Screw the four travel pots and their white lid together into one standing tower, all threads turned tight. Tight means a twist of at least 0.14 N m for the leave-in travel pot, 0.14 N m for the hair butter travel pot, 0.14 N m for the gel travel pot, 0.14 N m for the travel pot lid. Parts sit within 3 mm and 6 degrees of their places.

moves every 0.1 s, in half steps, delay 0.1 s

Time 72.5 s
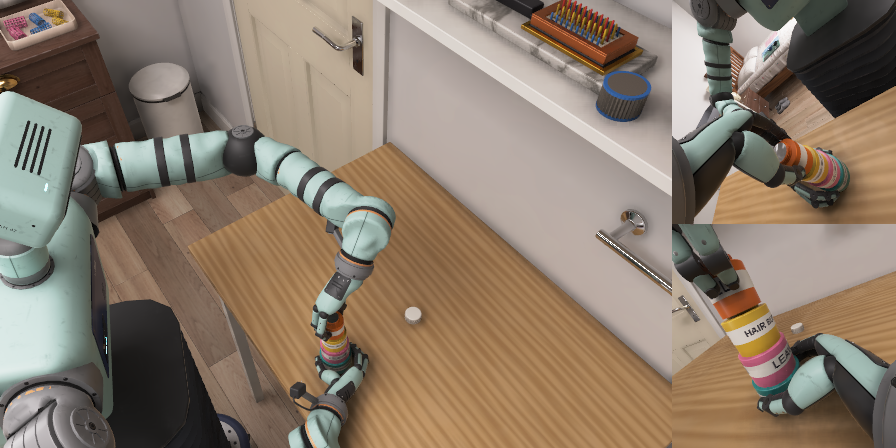C549 R491760389468537587594499535052t514508605i518572605m504573605e458724277 L491730389500600500567500575032t513483604i518439605m503438605e453686453

L498498501500598500500
L498498501502600499500
L498498501501600497500
L498498501501600497500
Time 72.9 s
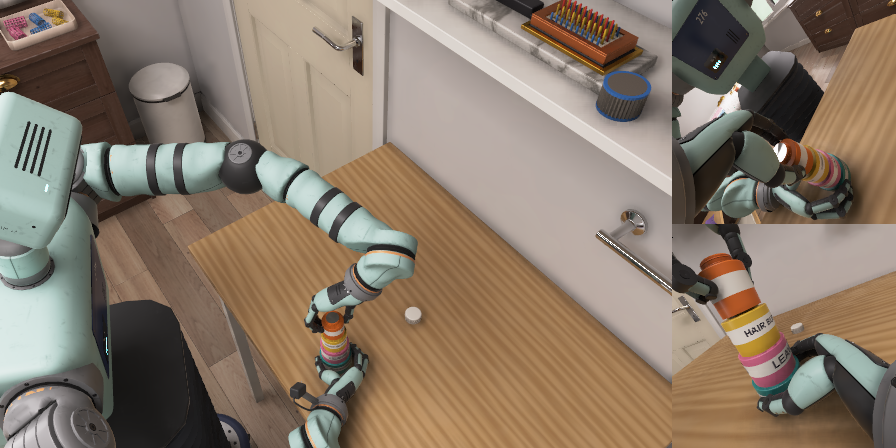C549 R491760389468537587594499535052t514508605i518572605m504573605e458725277 L491730389500600499600500509032t514483604i517439605m503439605e457675432

L499498503502600499500
L499498503502600499500
L499498503501600497500
L499498503501598497500
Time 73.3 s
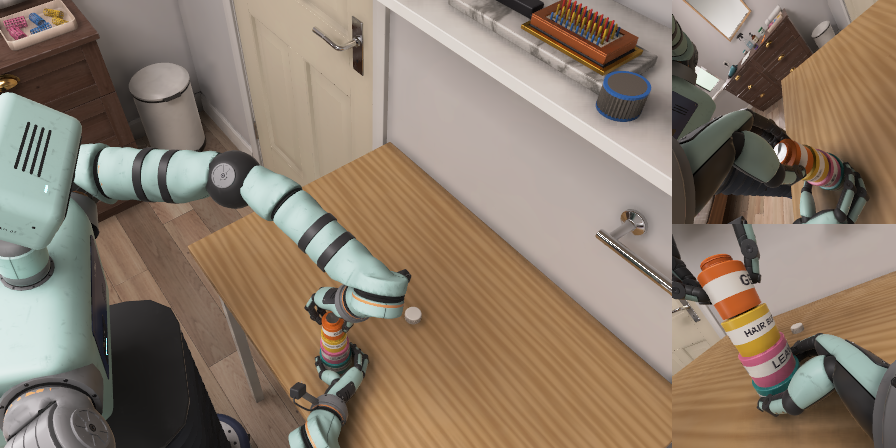C549 R491760389467537587594499535052t514508605i518572605m504573605e458724277 L492730389500600499578500438032t514483604i517439605m503439605e455667417

L498498501502598499500
L498498501502598499500e495464516
L499498503499598498500
L498498501499598498500
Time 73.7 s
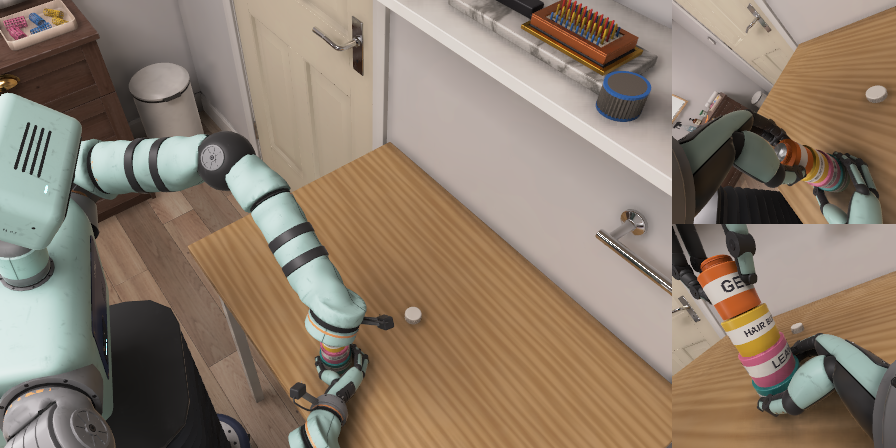C549 R491760389468537587594499535052t514508605i518572605m504573605e458725277 L492730389500600500513500401032t514483604i517439605m503439605e453658418

L498498501500598500500t499482496
L498498501500596500500e495476552
Rt499532493i499478496m500489499 L498498501500596500500
L498498501500596500500
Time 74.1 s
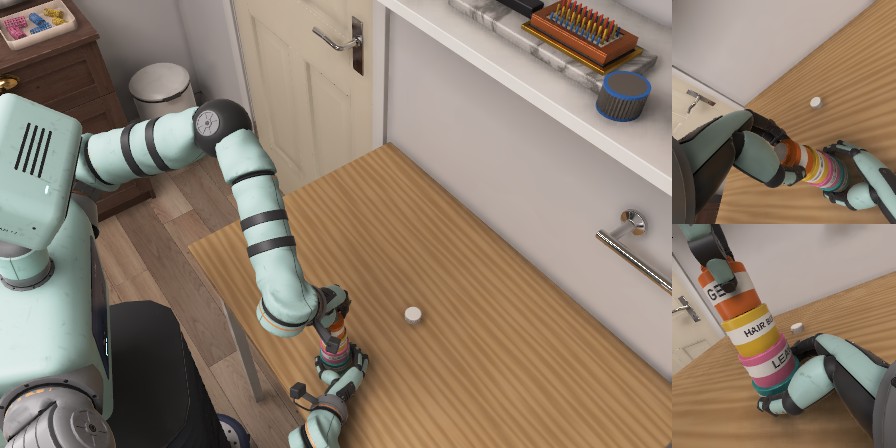C549 R491760389468537587594499535052t514508605i518572605m504573605e458725277 L492730389500600500441500419032t513484604i517439605m503439605e452651428

L498498501498596501500
L499498503498598501500
L499498503500598500500
L499498503498596501500
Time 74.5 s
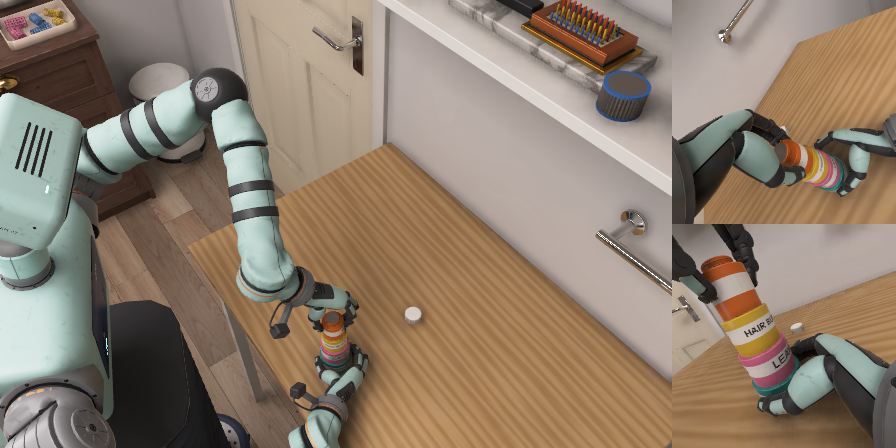C549 R491760389468537587594500535052t514508605i518572605m504573605e458725277 L492730388500600500401500483032t513484604i517439605m503439605e450647443

L499498503498592501500
L499498503497582499500
L499498504497564499500
L499498504498540501500t496482495
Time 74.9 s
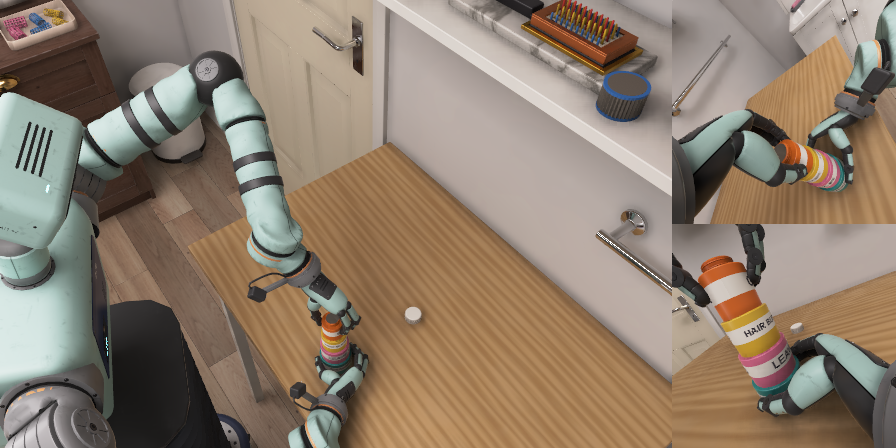C549 R491760389468537587594500535052t514508605i518572605m504573605e458725277 L491730388501600500412500547031t516483605i517439605m503439605e446649458

L501498502498520501500
L501498502498508501500t493483495
hold
hold
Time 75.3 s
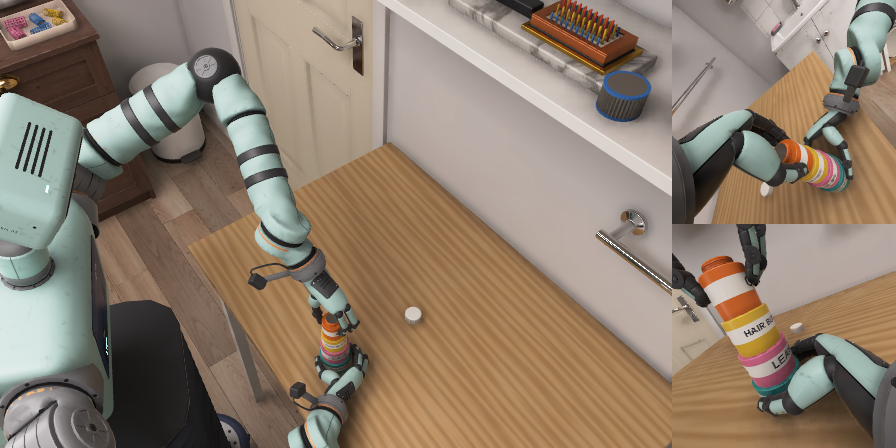C549 R491760389468537587594500535052t514508605i518572605m504573605e458725277 L491730389500600500420501559031t517483604i517439605m503439605e445650461

Lt491483495i501511497
Lt496487497i501509498m501505499
L499498503500496500500t497495499i500503499m500502499
L498498501500492500500t501500500i499499500m500499500
L498496501500494500500t500501500i499499500m500499500
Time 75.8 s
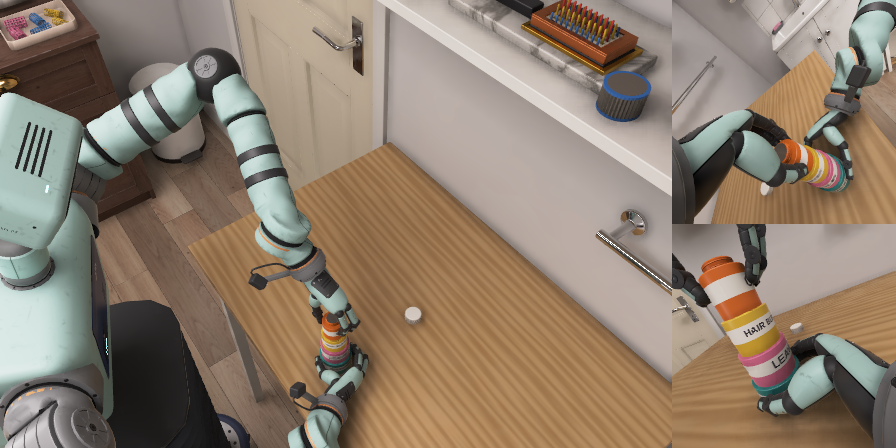C549 R491760389468537587594500535052t514508605i518572605m504573605e458725277 L491730389500600499418501558032t517483604i518439605m503439605e445650461

L498494501500496500500t500502500i499498500m500498500
L499480503500480500500t499502500i500498500m500498500
L499464503500460500500t499505500i500495500m500495500
L498458501500434500500t497504500
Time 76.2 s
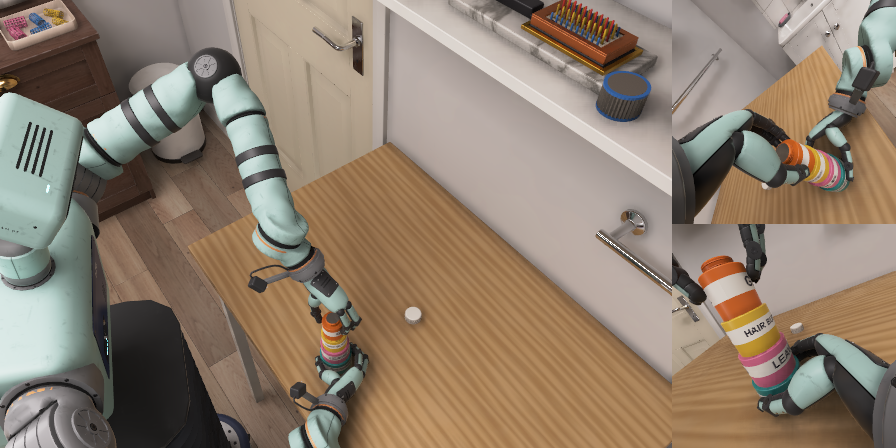C549 R491760389468537587594500535052t514508605i519572605m504573605e458725277 L491729389500600500413500550036t518486604i517436605m503437605e445649460

L497460499500412500500t497503500
L497472499502400499500t497501500i501499500
L501488502503398501500t498500500
L511496509503402501500t498500500
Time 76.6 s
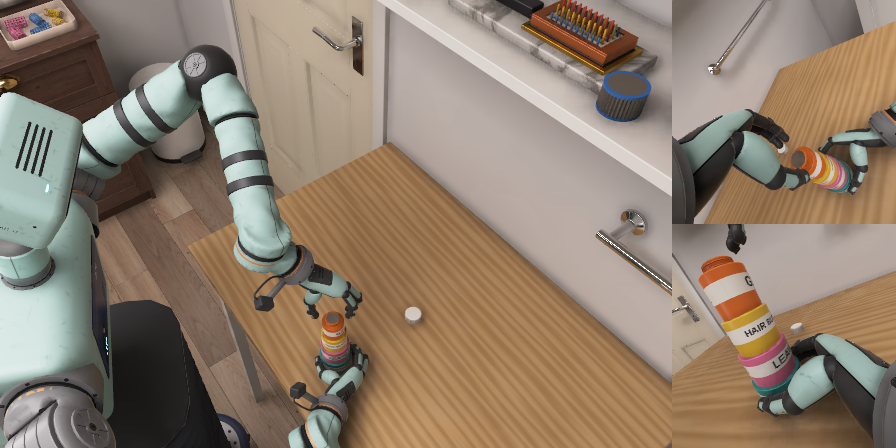C549 R491760389468537587594500535052t514508605i519572605m504573605e458725277 L491721389500600499401500490044t515489604i517432605m503433605e445641449

L524498517502408499500
L542498527502434499500
L560498536500464500500
L573502546500482500500
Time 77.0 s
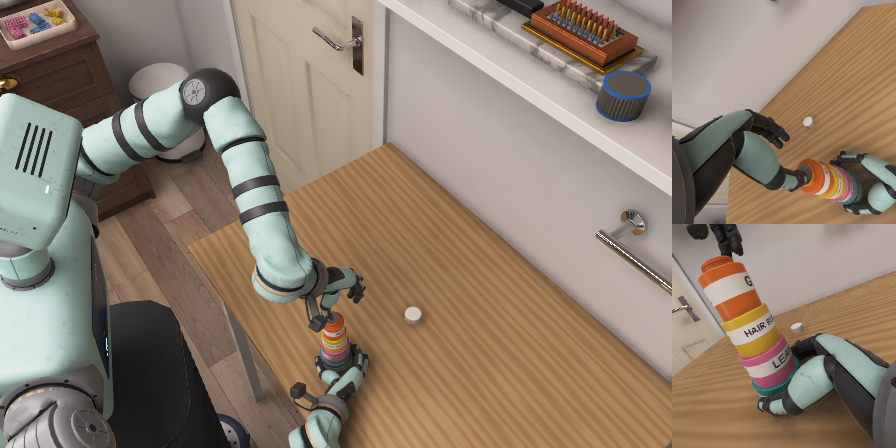C549 R491760389468537587594500535052t514508605i519572605m504573605e458725277 L497721392500600500427500432044t513489604i518432605m503432605e448642435

L581512552
L586554553
L583598549
L573600546
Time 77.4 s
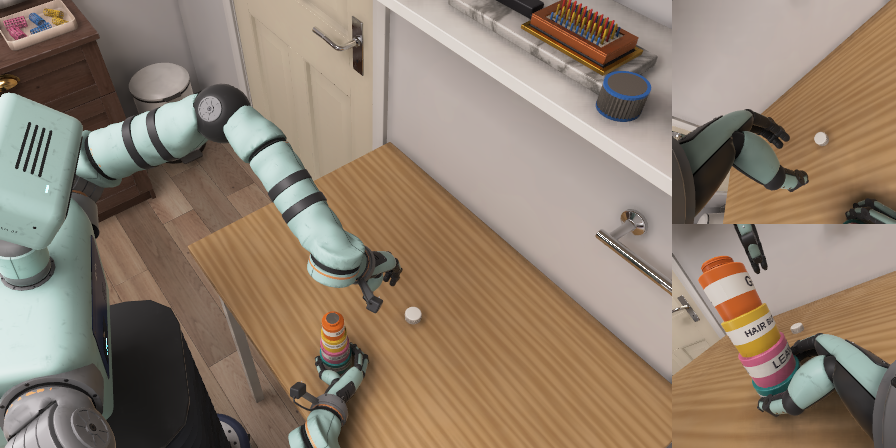C549 R491760389468537587594500535052t513508605i519572605m504573605e458725277 L515726402499600499433499426044t513489604i518432605m503432605e452652435

L560576538501502496500
L542548527
L524526517
L509510510
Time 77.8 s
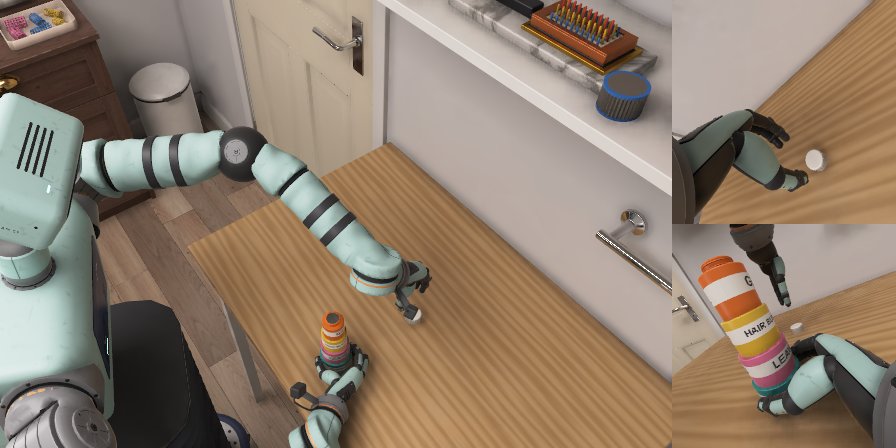C549 R491760389468537587594500535052t513508605i519572605m504573605e458725277 L529744411499600500433499426044t513489604i518432605m503432605e456670433

hold
L498498501
hold
L498500501
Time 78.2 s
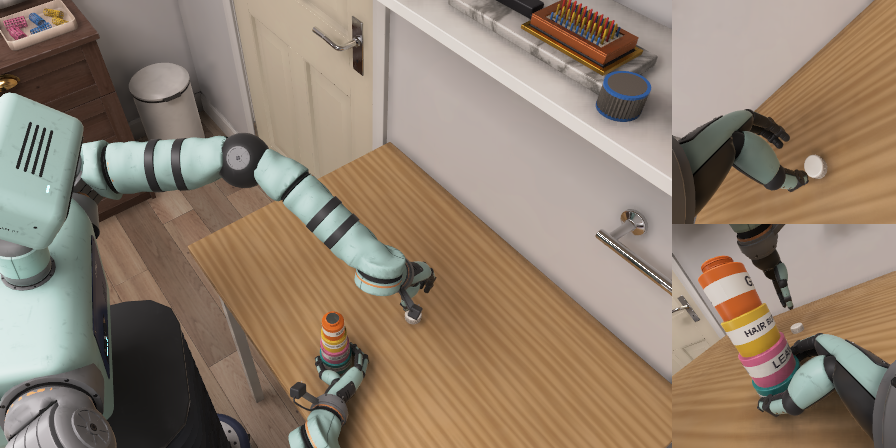C549 R491760389468537587594500535052t513508605i519572605m504573605e458725277 L531745412500600500432500426044t513489604i518432605m503432605e456672432

L498510501
L498524501
L498544501
Rt501532493 L499558503t500497500i500502500m500502500
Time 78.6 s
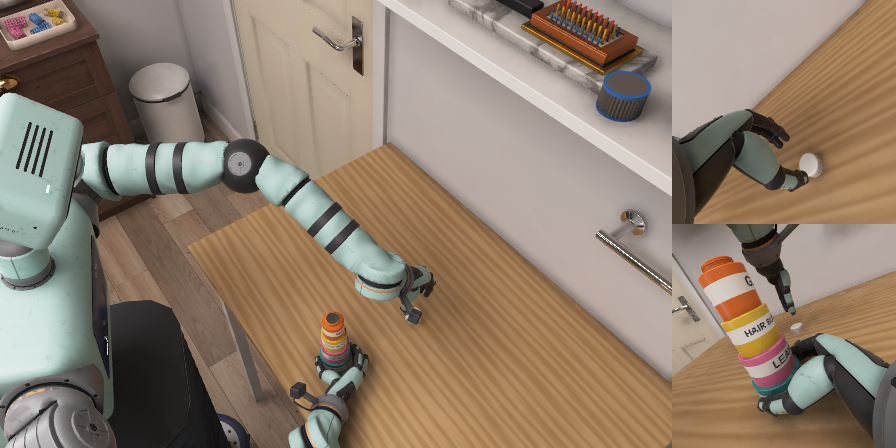C549 R491760389468537587594500535052t513508605i519572605m504573605e458725277 L531750411500600500432500426044t513489604i518432605m503432605e457674432

L496552501t500495500i500505500m500505500
L496536501t500495500
L496518501t500495500i500505500m500505500
Lt500496500i500504500m500505500
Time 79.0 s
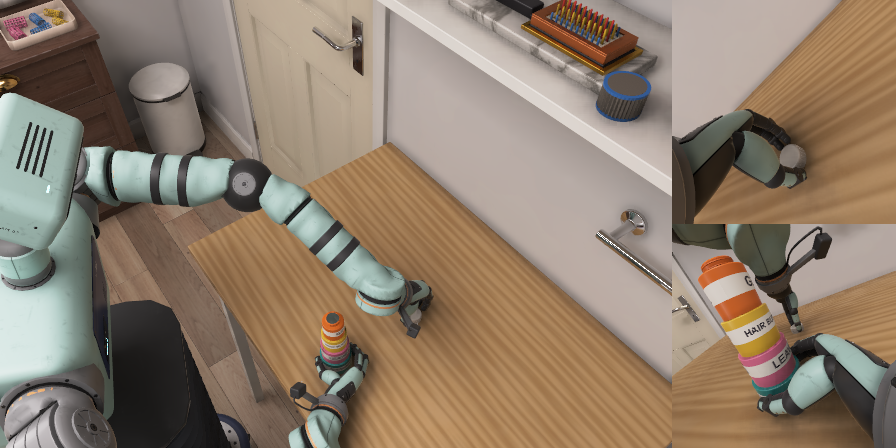C549 R491760389468537587594500535052t514508605i519572605m504573605e458725277 L531760411500600500432500426036t513485604i518437605m503437605e456683429

Lt500496500i500504500m500505500
Lt500496500i500504500m500505500
Lt500501500i500504500m500501500
Li500504500
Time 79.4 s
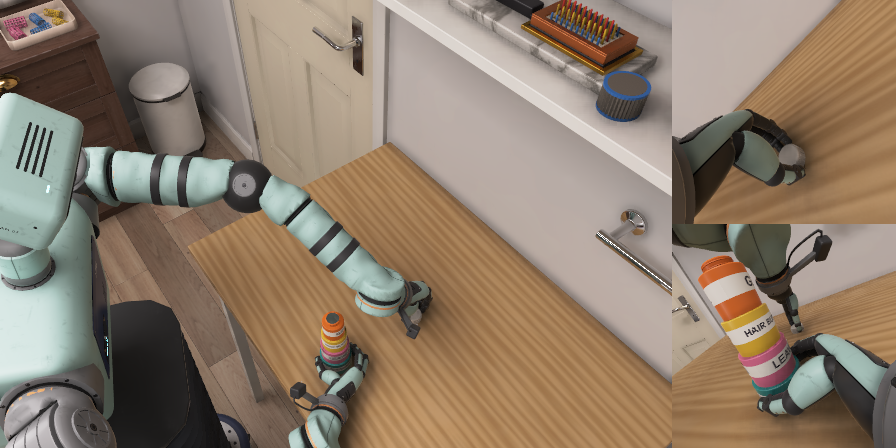C549 R491760389468537587594500535052t514508605i519572605m504573605e458725277 L531761411500600500432500426029t513482605i518441605m503441606e456684429

Lt500492499m501503499
Lt501483496i499506498m501506498
Lt501485497i500504499m500504499
Lt501488497i500505498m500505498e498518507
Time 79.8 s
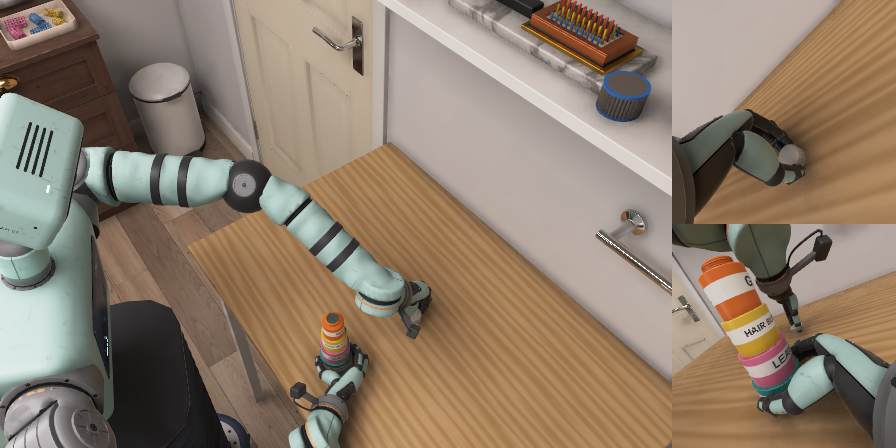C549 R491760389468537587594500535052t514508605i519572605m504573605e458725277 L531761411500600500432500426026t513481604i518443605m504442605e456684429

Lt501487497i500507498m500506498e498528513
Lt501485496i499509497m500507497e497528511
L499494503m500507498
L498480501i499508498
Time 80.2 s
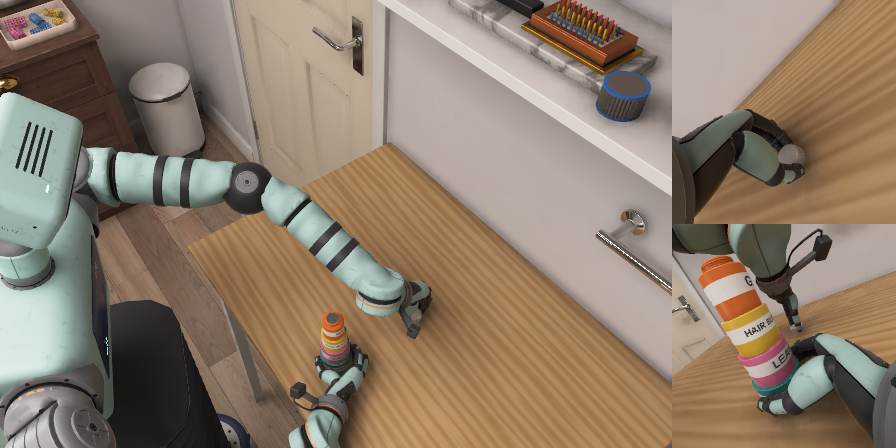C549 R491760389467537587594500535052t514508605i519572605m504573605e458724277 L531760411500600500432500426026t513481604i518443605m503442605e456687432

L494460500500490500500
L489436497500466500500
L478416490500440500500t501483496i500510498m501507498
L455406478500416500500t501481495i500511497m501508497
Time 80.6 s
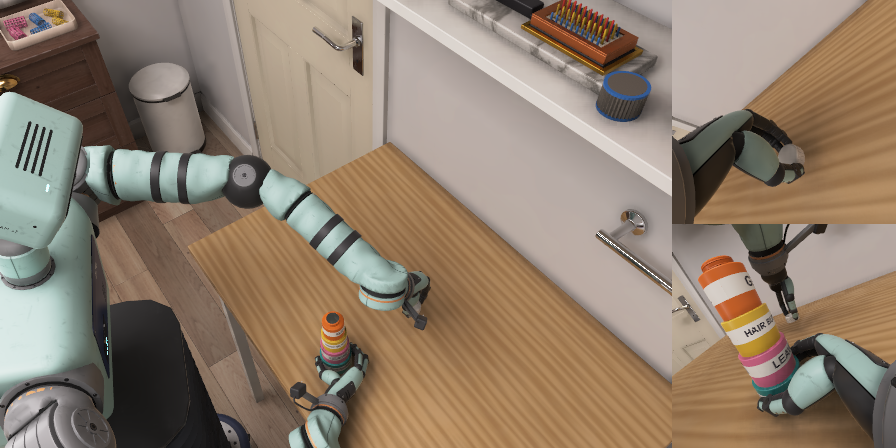C549 R491760389467537587594500535052t514508605i519572605m504573605e458724277 L530750411501600500447500415026t513480604i517442605m503441605e456682430

L433402467501398502500t501480494i500512497
L410402453499392503500
L394408443501390502500
L390420443501390502500
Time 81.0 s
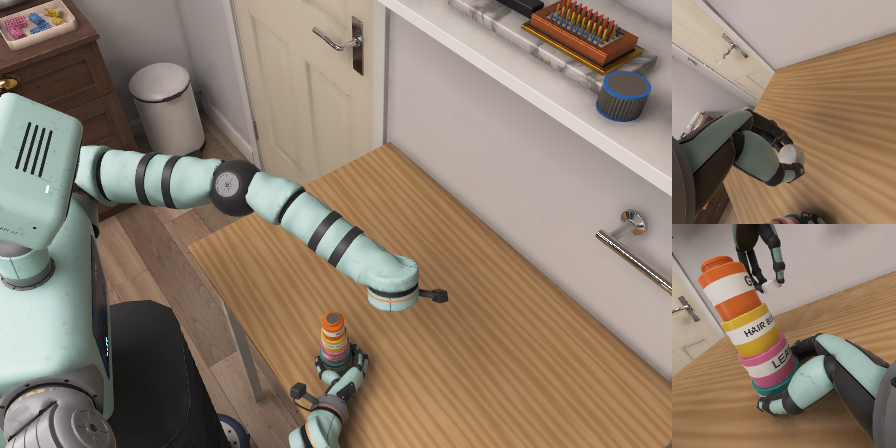C549 R491760389467537587594500535052t514508605i519572605m504573605e458724277 L514729402501600499520499402025t513480604i518443605m503441605e455672417

L397440447499390503500
L416466460499390504500
L437486474499390504500
L460496485497392505500
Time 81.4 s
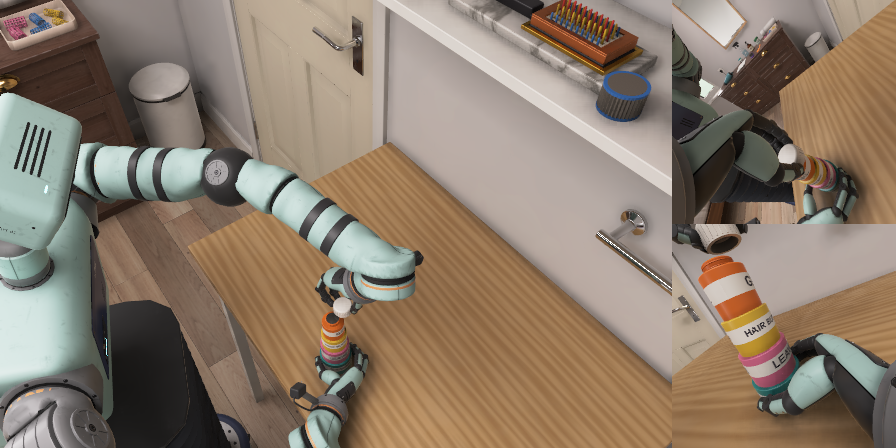C549 R491760389467537587594500535052t514508605i519572605m504573605e458724277 L495719391502600500586498450025t513480604i518443605m503441605e454664415

L477498495497392503500
L487498500499390503500e509556594
L493500504499390503500
L497504503499392503500
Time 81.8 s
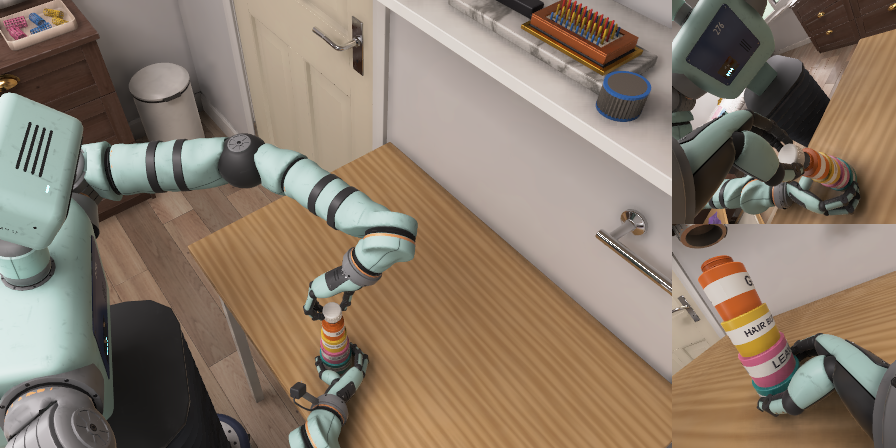C549 R491760389467537587594500535052t514508605i519572605m504573605e458725277 L491719389501600501596499529025t513480604i518443605m503441605e456673433

L499504503498402501500
L497502503496428501500
L497502503496456501500
L498500501498480501500
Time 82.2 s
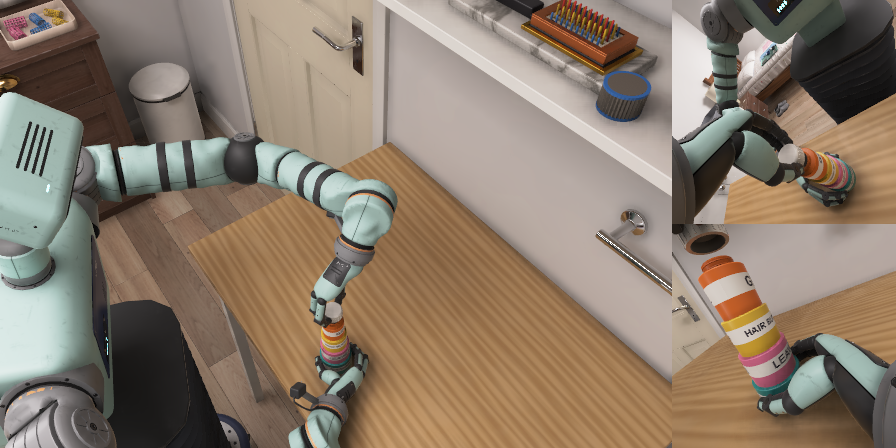C549 R491760389468537587594500535052t514508605i519572605m504573605e458724277 L491720389501600500560500580025t513480604i518443605m503441605e453688451

L498500501498494501500
L498498501
hold
L498498501
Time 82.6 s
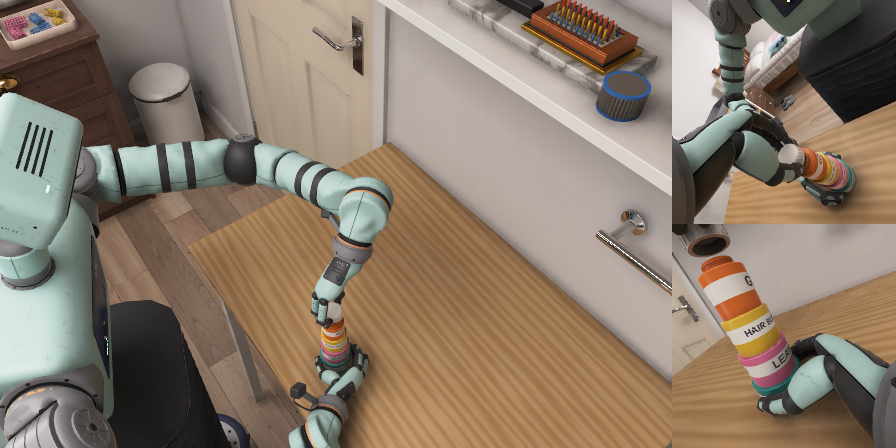C549 R491760389467537587594500535052t514508605i519572605m504573605e458725277 L491720389500600499555500583025t513480604i518443605m503441605e452691453

hold
L496502501
L496508501
L496512501
L496512501
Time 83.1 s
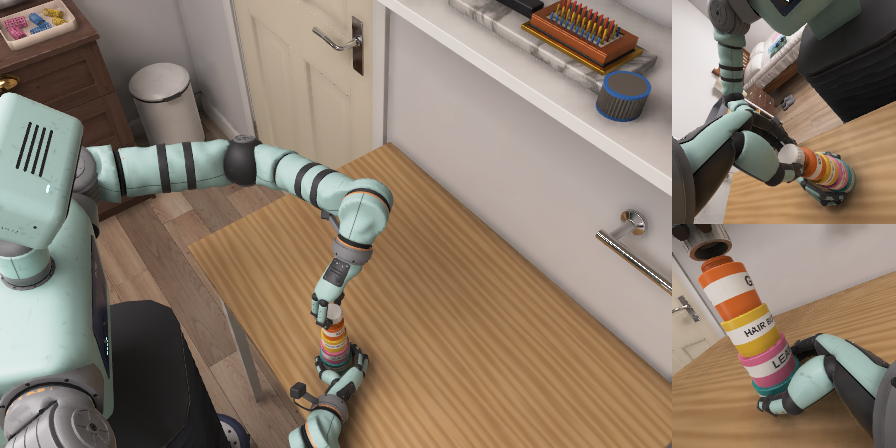C549 R491760389467537587594500535052t514508605i519572605m504573605e458725277 L491721389500600499555500583025t513480604i518443605m503441605e452691453

L498510501
L498506501502502499500
L499500503502532499500t501482495i499511497
L499500503500572500500
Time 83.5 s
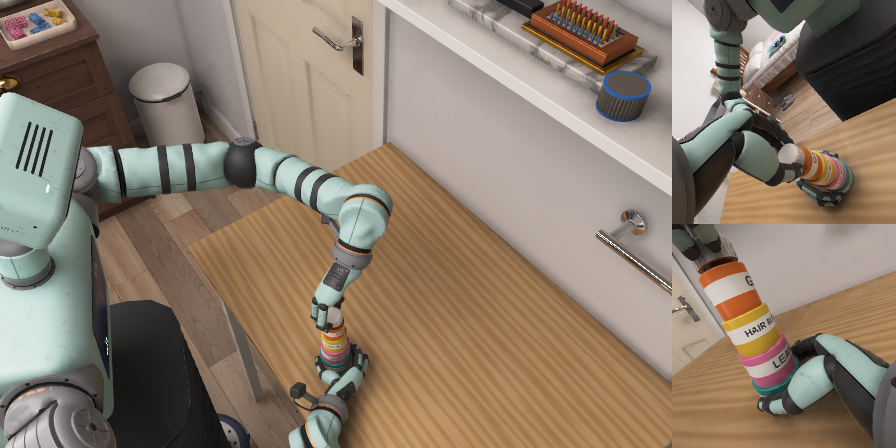C549 R491760389468537587594500535052t514508605i519572605m504573605e458724277 L491724389500600500556500583025t513480604i518443605m503442605e452693453

L500502500500594500500t501481494i499512496
L501500502500600500500
L501500502500602500500
L501500502502602499500
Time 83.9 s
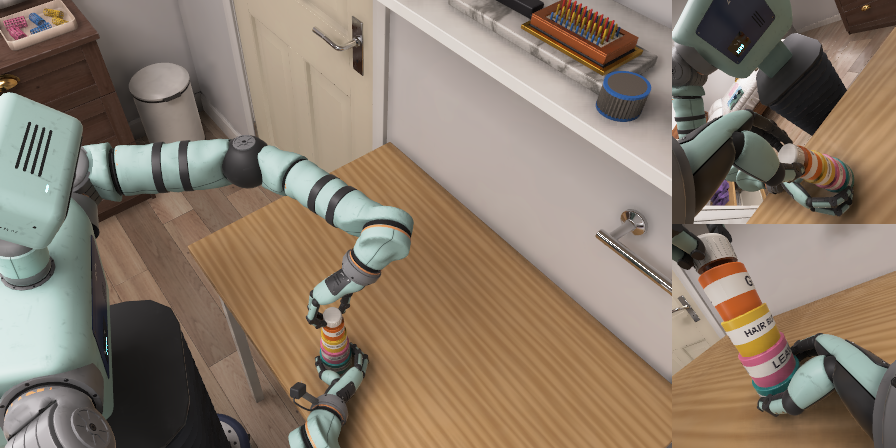C549 R491760389468537587594500535052t514508605i519572605m504573605e458725277 L491724390500600499595500532025t514480604i518443605m503442605e456678437

L501500502501602497500
L500500500499604498500
L500500500502604499500
L500500500502604499500e490468482
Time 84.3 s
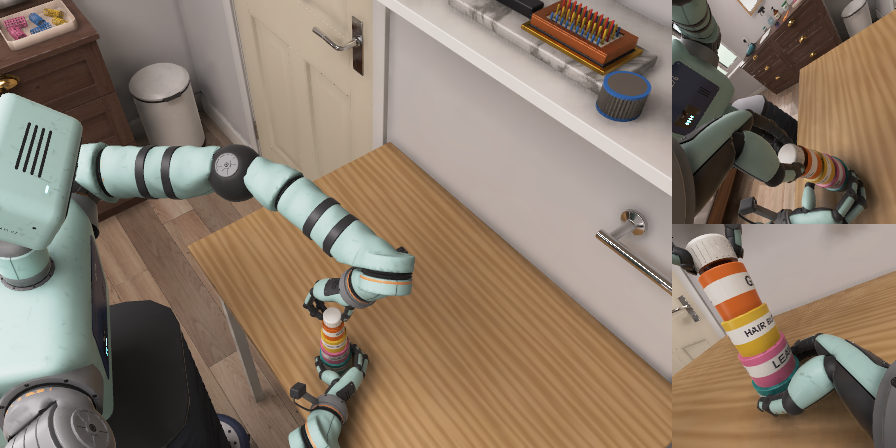C549 R491760389467537587594500535052t514508605i519572605m504573605e458725277 L492724390500600499590500456025t514480604i518443605m503442605e455666420

L500500500501604497500
L498500501499602498500
L498500501500602500500
L500500500500604500500
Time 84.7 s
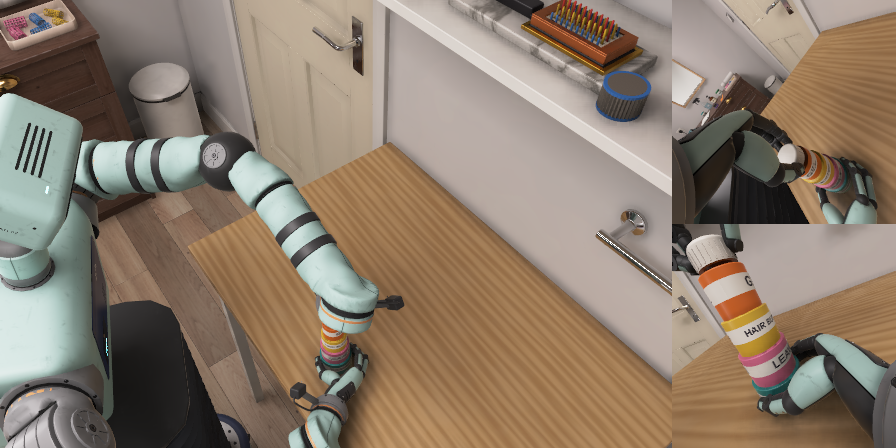C549 R491760389467537587594500535052t514508605i519572605m504573605e458725277 L492724389500600500532500405025t514480604i518443605m503442605e453658420

L499500498500604500500t499480495e496472545
L497500499500602500500
L498500501500602500500e496486566
L496500499500602500500
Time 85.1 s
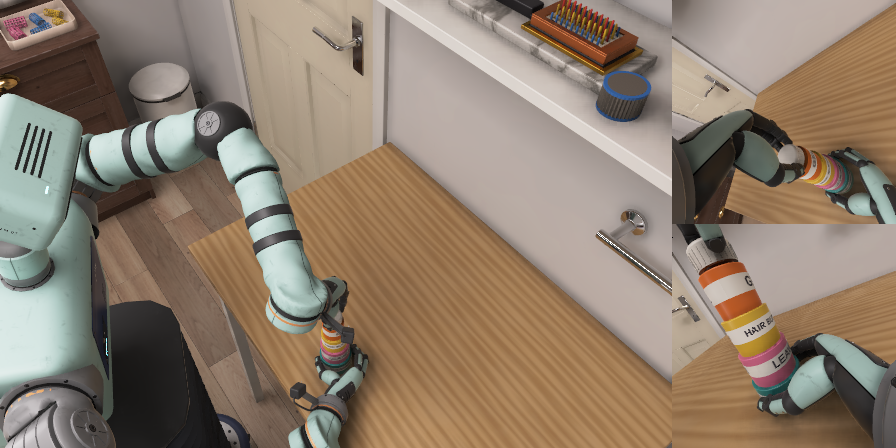C549 R491760389468537587594500535052t514508605i519572605m504573605e459725277 L492724389500600500455500411025t513481604i518443604m503442605e452651429

L496500499498602501500
L496500501498602501500
L496500501498602501500
L496500501498602501500
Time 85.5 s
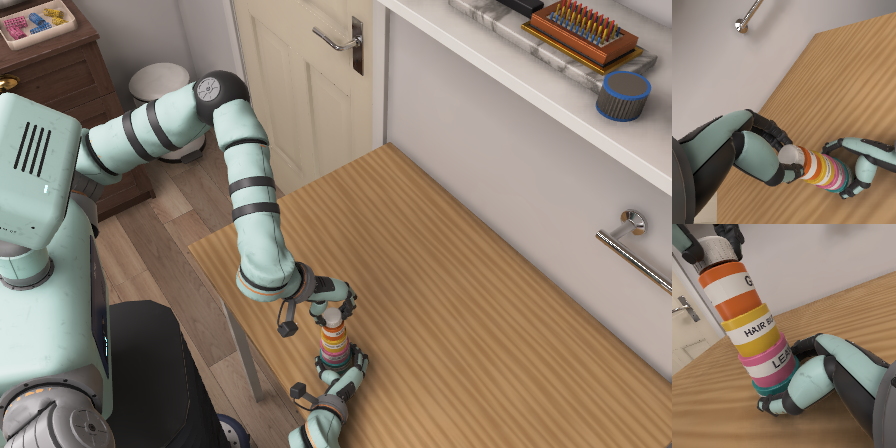C549 R491760389468537587594500535052t514508605i519572605m504573605e458724277 L492724388500600501405500469025t513481604i518444604m503442605e450649446

L495500504498602501500
L495500504498602501500t501482495i500509497m501506498
L497500503497588499500t500493498i500504499m500503499
L499500503497570499500t500501500i499500500m499500500
